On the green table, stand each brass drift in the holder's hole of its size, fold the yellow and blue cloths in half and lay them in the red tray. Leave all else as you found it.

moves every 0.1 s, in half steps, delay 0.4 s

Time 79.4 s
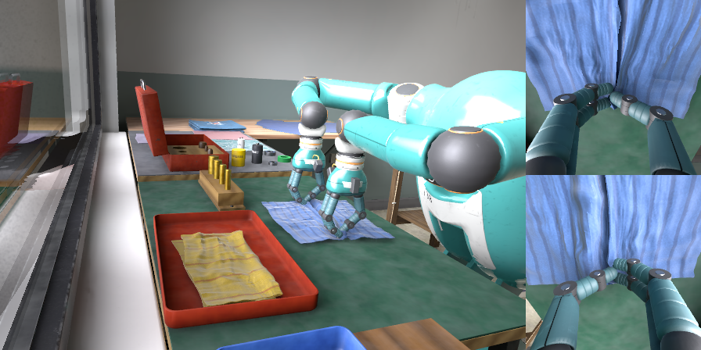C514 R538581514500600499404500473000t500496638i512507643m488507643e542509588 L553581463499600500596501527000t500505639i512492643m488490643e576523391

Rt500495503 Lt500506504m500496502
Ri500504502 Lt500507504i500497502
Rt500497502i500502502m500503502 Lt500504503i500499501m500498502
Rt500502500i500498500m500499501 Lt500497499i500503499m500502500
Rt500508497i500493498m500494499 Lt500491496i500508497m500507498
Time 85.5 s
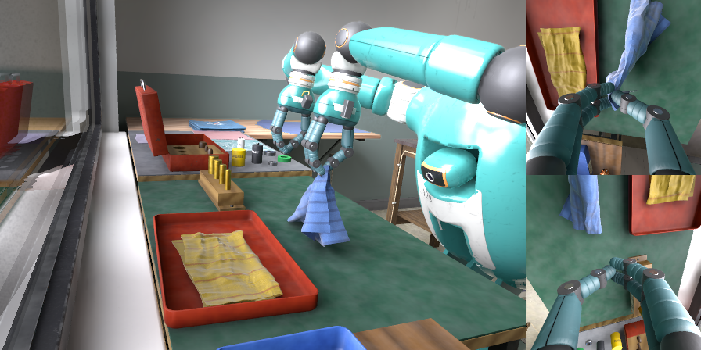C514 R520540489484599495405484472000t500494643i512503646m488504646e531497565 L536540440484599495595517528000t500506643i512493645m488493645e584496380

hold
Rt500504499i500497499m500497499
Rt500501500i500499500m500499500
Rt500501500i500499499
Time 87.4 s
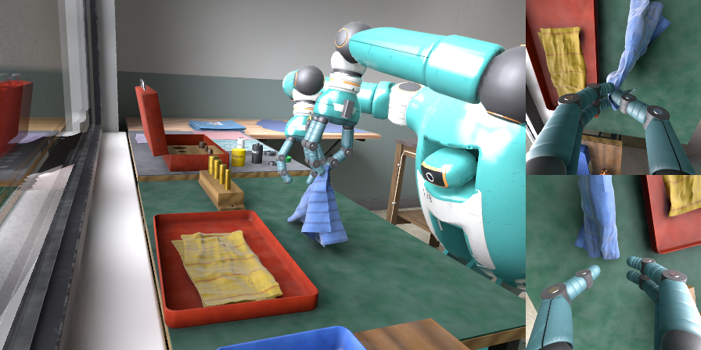C514 R530558483497596474401494489038t500472646i512527646m488527647e533508573 L535540440484599495595517528000t500506643i512493645m488493645e585496380

R500504498
hold
hold
hold
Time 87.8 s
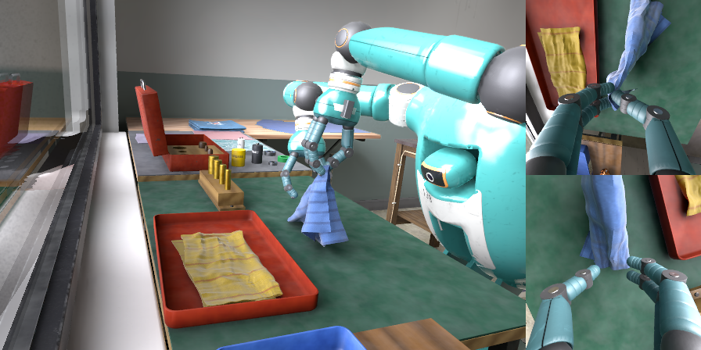C514 R533566481502594466400500494038t500472646i512527646m488527647e534513576 L535540440484599495595517528000t500506643i512493645m488493645e584496380

R500502498t500502500i500499500m500498500
R501506496t500503499
R501512494t500508498i500495499m500495499
R502518492t500502500i500499500m500499500
R502522490t500506499i500496499m500496499
R502522490t500497501i500500501m500501501e496506493
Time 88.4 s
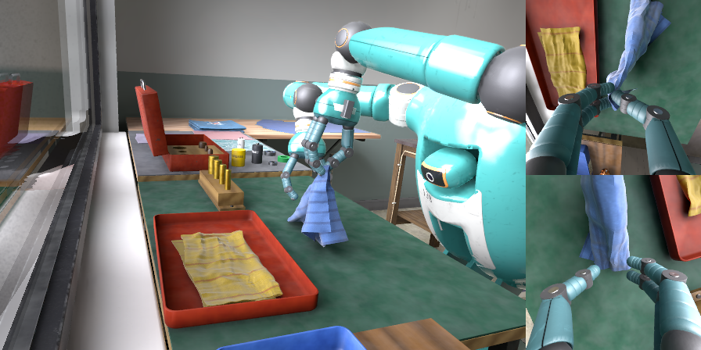C514 R533566481502594466400500494037t500472646i512527646m488526647e534513575 L536540439484599495595517528000t500506643i512493645m488493645e584496380

R502522490498500500500
R500522492
R500524492
R500520492
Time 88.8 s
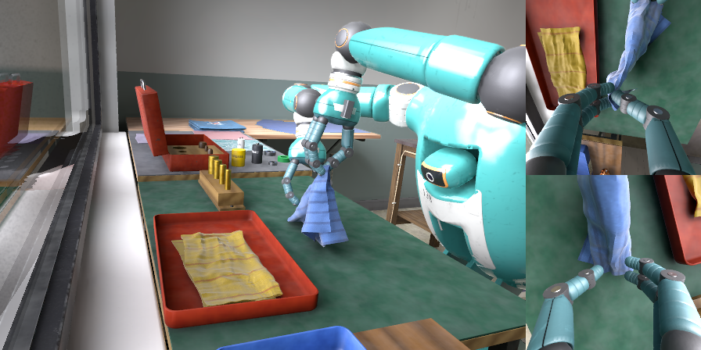C514 R534570479502594466400500494030t500477645i512524646m488523646e533515574 L536540440484599495595517528000t500506643i512493645m488493645e584496380

R502518492
R501516494
R501512496
R500508498
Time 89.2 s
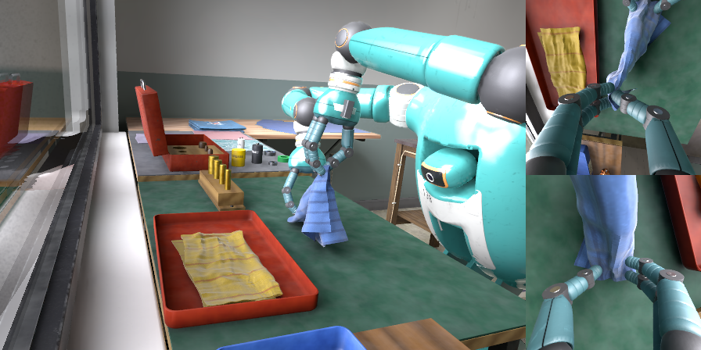C514 R534575477502594465400500494032t500475645i512524647m488524647e533518572 L536540440484599495595517528000t500506643i512493645m488493645e584496380

hold
hold
hold
Rt500505500i500494500m500494500
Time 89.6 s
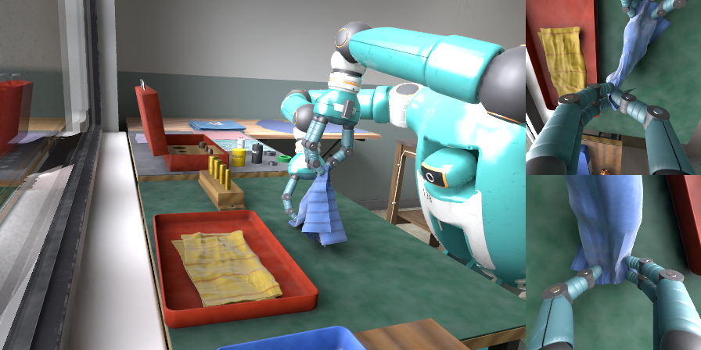C514 R534578476502594465400500494033t500475645i512524647m488524647e532520571 L536540440484599495595517528000t500506643i512493645m488493645e584496380

hold
Rt500505500i500494500m500494500
Rt500505500i500495500m500495500
Rt500503499i500497499m500497499
Rt500509497i500492497m500492497
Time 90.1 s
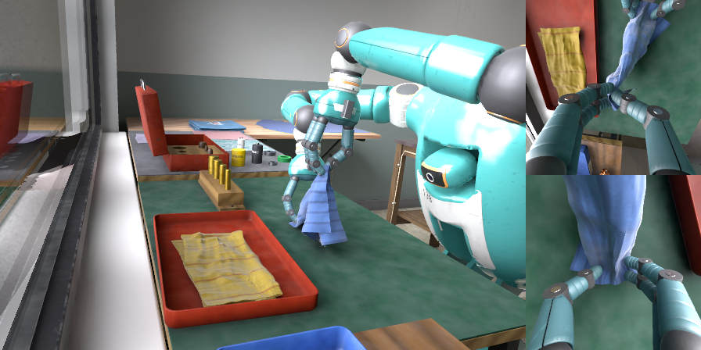C514 R534578476502594465400500494028t500477646i512522647m488522647e532520571 L536540439484599495595517528000t500506643i512493645m488493645e584496380

Rt500515494i500488495m500488495
hold
Rt500507497i500494498m500494498
Rt500501501i500498501m500498501
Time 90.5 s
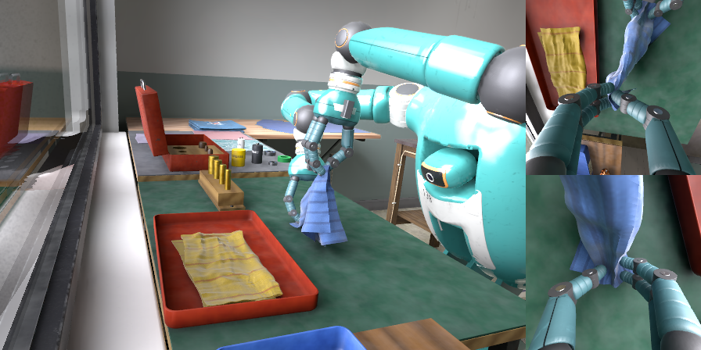C514 R534578476502594465400500494017t500482645i512516647m488516647e532520571 L536540439484599495595517528000t500506643i512493645m488493645e584496380

Rt500498502i500501502m500500502
Rt500497502m500501501
Rt500497502m500501501
Ri500501501
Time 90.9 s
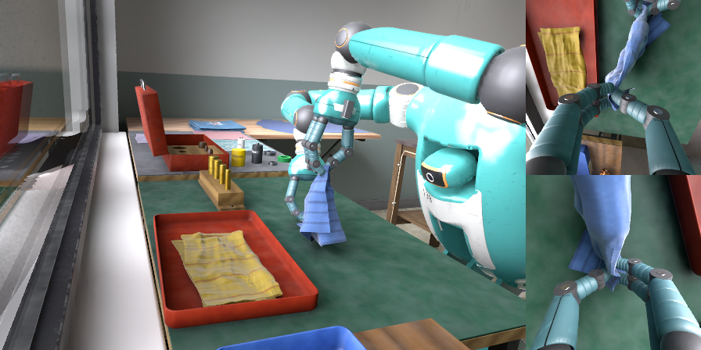C514 R534578476502594465400500494000t500493641i512508643m488508643e532520571 L536540439484599495595517528000t500506643i512493645m488493645e584496380

Rt500498501i500502501m500501501
Ri500501501
hold
Rt500499501
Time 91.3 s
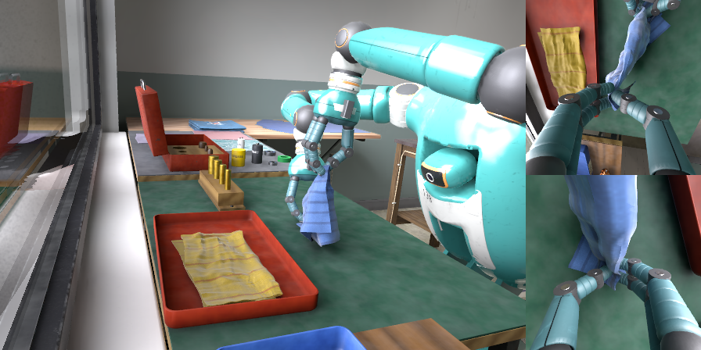C514 R534578476502594465400500494002t500490644i512508645m488508645e532520571 L536540439484599495595517528000t500506643i512493645m488493645e584496380

Rt500503499i500498499m500498499
Rt500508496i500493497m500493497
Rt500514493i500489495m500489495
Rt500512494i500490496m500490496
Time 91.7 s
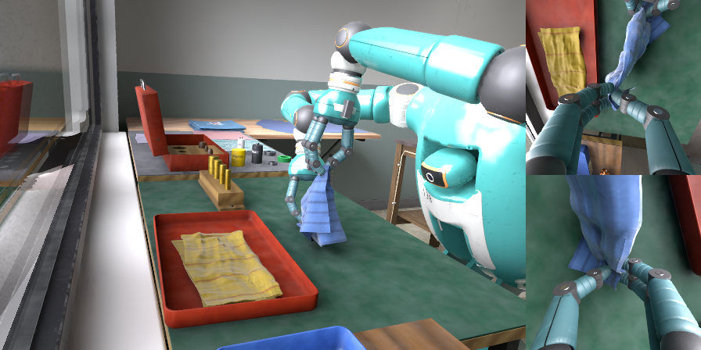C514 R534578476502594465400500494004t500489644i512510646m488509646e532520571 L536540439484599495595517528000t500506643i512493645m488493645e584496380

hold
hold
R498496501502500500500
R495488503503500503500
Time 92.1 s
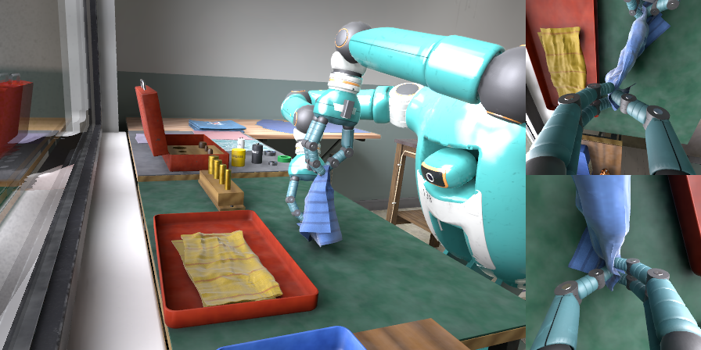C514 R534578476502594465400500494000t500493642i512506645m488507645e532520571 L536540439484599495595517528000t500506643i512493645m488493645e584496380

R495476505505498505500
R492464508505496505500
R487452511507494506500
R484446515511494507500
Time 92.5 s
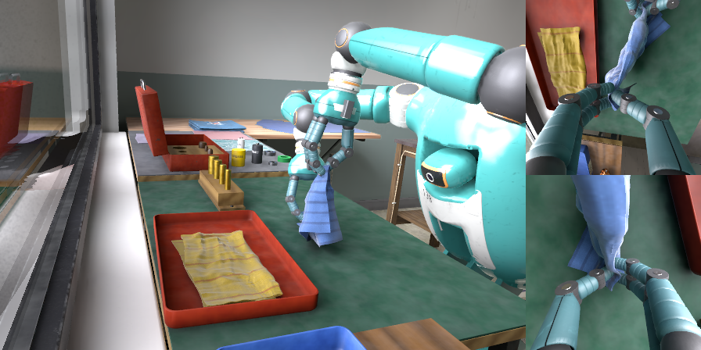C514 R534578476502594466400500494000t500493642i512506645m488506645e532520570 L535540440484599495595517528000t500506643i512493645m488493645e584496380

R484442515512494509500
R484442515512492509500
R481440518514492510500
R479438519516492510500e499456489
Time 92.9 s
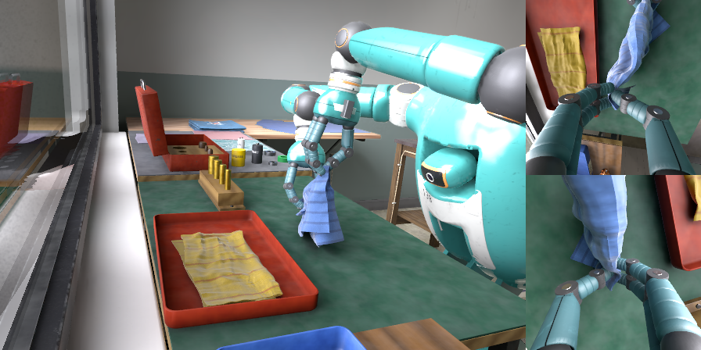C514 R532569478499596470401496490000t500493642i512506645m488506645e532515570 L536540440484599495595517528000t500506643i512493645m488493645e584496380

R476436521518490513500
R476438521518488513500
R479444519516490510500
R482454516515492508500
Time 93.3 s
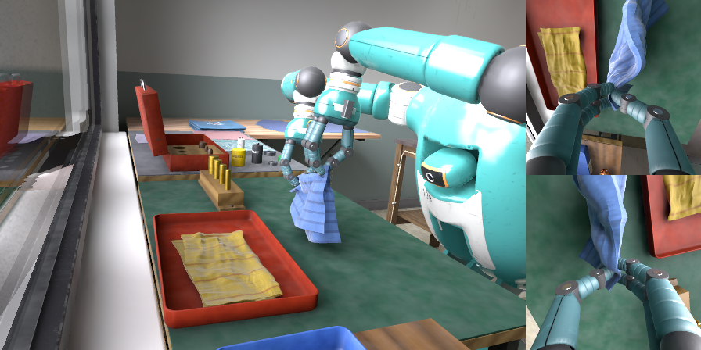C514 R528557482493598480402490484000t500493642i512506645m488506645e531508568 L535540440484599495595517528000t500506643i512493645m488493645e584496380

R486468513511494507500m500491496
R492482508
R497492503504500501500
R500498500502500500500
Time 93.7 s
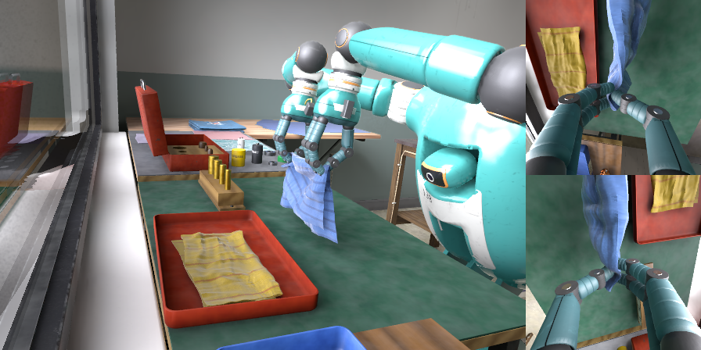C514 R523544487486599491404484475000t500493642i512506645m488506645e531500566 L536540439484599495595517528000t500506643i512493645m488493645e584496380

hold
hold
hold
hold
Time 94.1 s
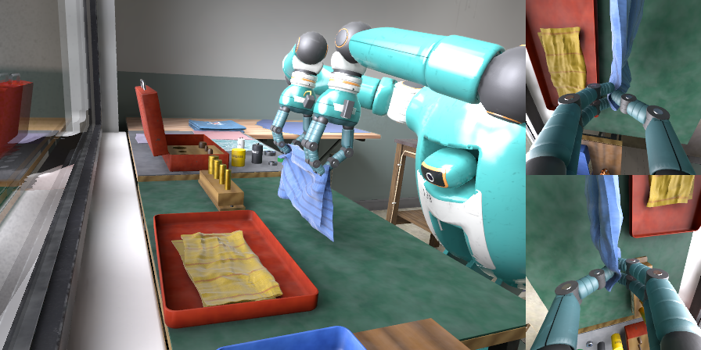C514 R521540488484599495405483472000t500493642i512506645m488506645e531497565 L536540440484599495595517528000t500506643i512493645m488493645e584496380

hold
hold
hold
hold
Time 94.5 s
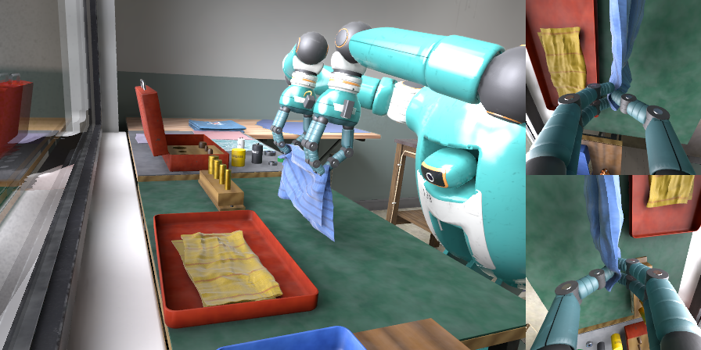C514 R521540488484599495405483472000t500493642i512506645m488506645e531497564 L536540440484599495595517528000t500506643i512493645m488493645e584496380

hold
R494498492500500502500 L494498490
R486496482499500504500 L488496481499500504500
R474494465499498506500 L476496463498498508500
R461492447498498510500 L466494446498498510500
R452492435497498514500 L457492434497498512500
R449492430496498516500e490494442 L452490428497500514500
R448490427494500515500 L450490426494500515500
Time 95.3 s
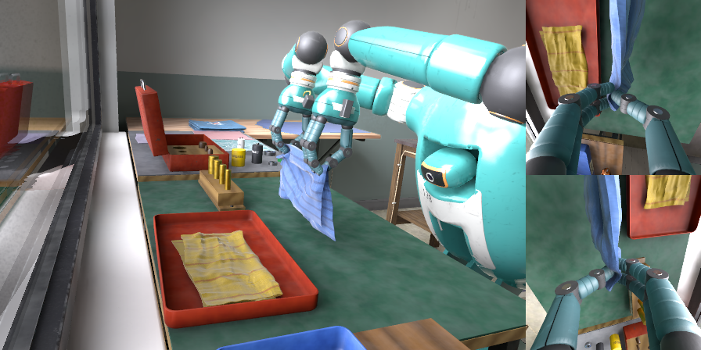C514 R520540486483598494406482472000t500493642i512506645m488506645e530497563 L534540438483598494594518528000t500506643i512493645m488493645e585496379

R447488429494500515500 L450490426494498515500
R443492430494498515500 L445494429496498516500
R436492435496498517500 L441494432496498517500
R429498445495498519500 L433498444493498519500
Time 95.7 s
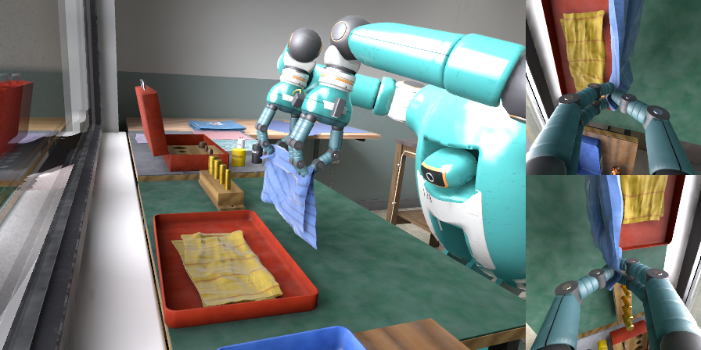C514 R510539473475596492408473471000t500493642i512506645m488506645e528497551 L525538424475597492592526528000t500506643i512493645m488493645e589496374

R424500457493500519500 L425500455493500519500
R417504467493500519500e502504476 L418504465493500519500
R414506473493500521500 L416506471493500521500
R412504474493500521500 L414506473493500521500t500489494
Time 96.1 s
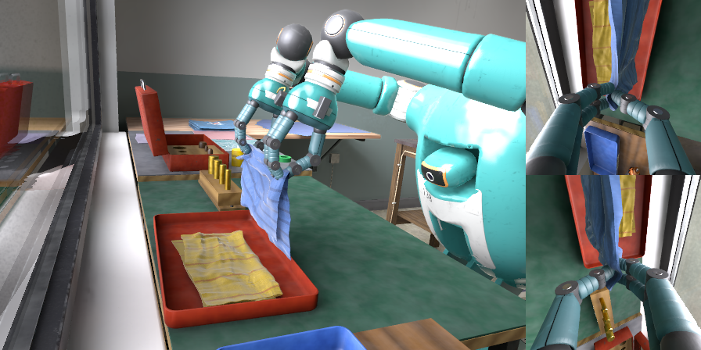C514 R497536458464593489412463472000t500493642i512506645m488506645e527497537 L513537409464593489588537528000t500506643i512493645m488493645e592497371

R412504474493500521500 L415506471493500521500
R414508475493500521500 L416508473493500519500
R417510476493500521500 L420508474493500519500
R442520484494500517500 L440518483496498517500
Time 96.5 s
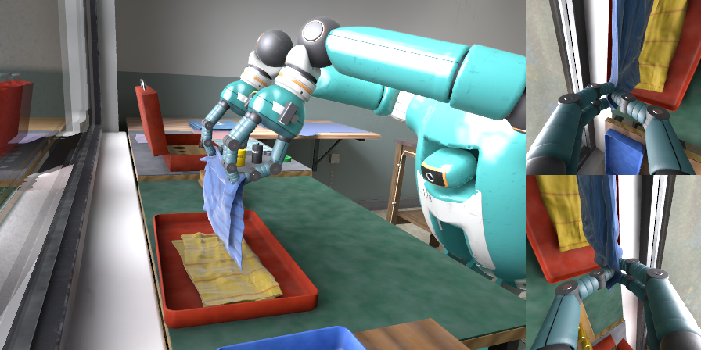C514 R480537450452586485418450474000t500493642i512506645m488506645e527498530 L495537401452586485582550526000t500506643i512493645m488493645e589500374

R473532493495500511500 L473532493497498514500
R509542506e493518521 L511542505499500506500
R538544513500500500500e493512537 L540544512500500500500
R553548519501500496500e492514541 L551546517501500496500
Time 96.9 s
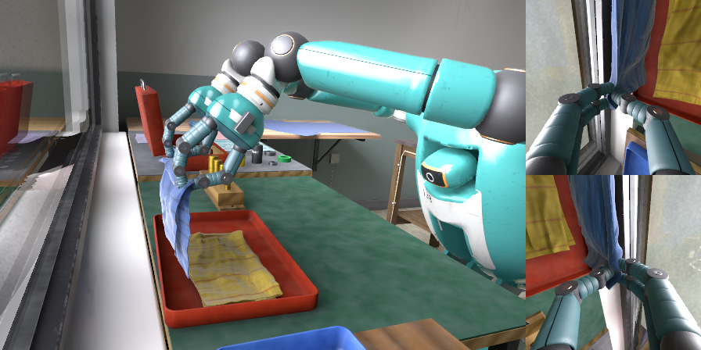C514 R461538443440578481426437476000t500493642i512506645m488506645e528502522 L477539395441578481575562524000t500506643i512493645m488493645e582503382

R553548519501500494500 L551546519501500496500
R549550518503500495500 L551550517501500494500
R548544516502500492500 L550544514502500492500
R548542516502500490500 L548544516502500490500
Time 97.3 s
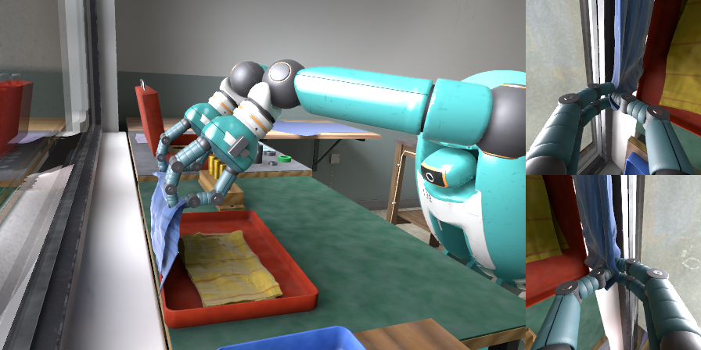C514 R461547444437575480429434477000t500493642i512506645m488506645e527506525 L477547395437575480571566523000t500506643i512493645m488493645e584508379

R546540515502500490500 L544542515504500491500
R544542515504500491500 L544540515505500489500
R542540512505500489500 L542538512503500488500
R540536512503500486500e500506508 L540536514503500488500
